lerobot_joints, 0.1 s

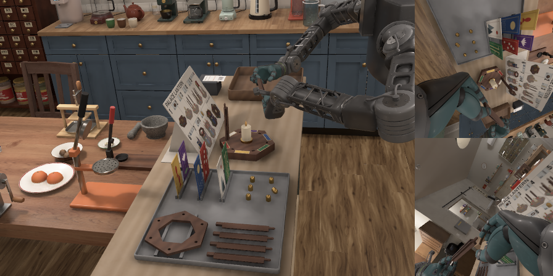R joints 44 70 -80 123 71 19 77, 448 -87 318, 0 100 0, 100 0 1, 28, tips 15 25 124, 23 68 126, 6 68 125, -10 40 66. L joints 52 76 -65 127 109 -40 138, 445 128 333, 26 -97 0, 0 0 100, 1, tips 16 -35 125, 16 -57 126, 7 -44 65, -11 -42 57. Torso joints 514. Base. Camera 435 1578 988, 13 -87 -48, -99 -11 -7
{"right_j1.pos": 44.4, "right_j2.pos": 69.8, "right_j3.pos": -79.9, "right_j4.pos": 122.9, "right_j5.pos": 71.2, "right_j6.pos": 19.3, "right_j7.pos": 77.0, "right_grip.pos": 29, "right_thumb_x.pos": 14.8, "right_thumb_y.pos": 25.2, "right_thumb_z.pos": 124.4, "right_index_x.pos": 23.5, "right_index_y.pos": 67.9, "right_index_z.pos": 125.6, "right_middle_x.pos": 6.0, "right_middle_y.pos": 68.3, "right_middle_z.pos": 125.0, "right_ring_x.pos": -9.8, "right_ring_y.pos": 40.2, "right_ring_z.pos": 65.6, "left_j1.pos": 52.1, "left_j2.pos": 76.3, "left_j3.pos": -65.1, "left_j4.pos": 126.8, "left_j5.pos": 108.8, "left_j6.pos": -40.2, "left_j7.pos": 137.6, "left_grip.pos": 1, "left_thumb_x.pos": 15.7, "left_thumb_y.pos": -34.7, "left_thumb_z.pos": 124.7, "left_index_x.pos": 15.8, "left_index_y.pos": -57.0, "left_index_z.pos": 126.3, "left_middle_x.pos": 6.7, "left_middle_y.pos": -44.3, "left_middle_z.pos": 64.7, "left_ring_x.pos": -10.5, "left_ring_y.pos": -42.2, "left_ring_z.pos": 57.0, "t1.pos": 513.7, "forward.pos": 0.0, "left.pos": 0.0, "turn_left.pos": 0.0}

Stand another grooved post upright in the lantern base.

{"right_j1.pos": 44.4, "right_j2.pos": 69.8, "right_j3.pos": -79.9, "right_j4.pos": 122.9, "right_j5.pos": 71.2, "right_j6.pos": 19.2, "right_j7.pos": 77.0, "right_grip.pos": 29, "right_thumb_x.pos": 14.8, "right_thumb_y.pos": 25.8, "right_thumb_z.pos": 124.4, "right_index_x.pos": 23.2, "right_index_y.pos": 68.3, "right_index_z.pos": 125.6, "right_middle_x.pos": 5.9, "right_middle_y.pos": 68.0, "right_middle_z.pos": 125.0, "right_ring_x.pos": -9.8, "right_ring_y.pos": 40.2, "right_ring_z.pos": 65.4, "left_j1.pos": 52.1, "left_j2.pos": 76.3, "left_j3.pos": -65.0, "left_j4.pos": 126.8, "left_j5.pos": 108.9, "left_j6.pos": -40.3, "left_j7.pos": 137.3, "left_grip.pos": 1, "left_thumb_x.pos": 16.9, "left_thumb_y.pos": -44.5, "left_thumb_z.pos": 121.7, "left_index_x.pos": 17.0, "left_index_y.pos": -48.0, "left_index_z.pos": 123.5, "left_middle_x.pos": 6.7, "left_middle_y.pos": -44.3, "left_middle_z.pos": 64.8, "left_ring_x.pos": -10.5, "left_ring_y.pos": -42.1, "left_ring_z.pos": 57.0, "t1.pos": 513.7, "forward.pos": 0.0, "left.pos": 0.1, "turn_left.pos": 0.0}
